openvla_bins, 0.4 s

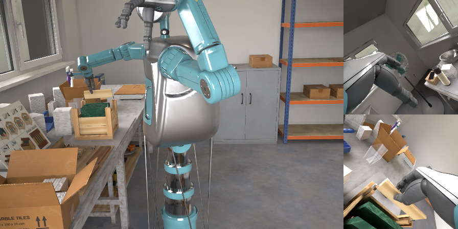R -499 -147 2091, 13 92 36, 0 -36 93, 4, tips 15 36 124, 24 56 125, 6 56 126. L -89 -193 811, -30 94 -15, 44 27 85, 96, tips 15 12 123, 21 -106 124, 4 -106 125. Base. Camera 666, -3 -96 -27

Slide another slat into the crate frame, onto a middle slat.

127 137 131 127 129 128 0 128 128 128 128 128 128 128 128 128 128 128 128 128 128 128 255 128 128 128 128 128 128 128 128 128 128 128 128
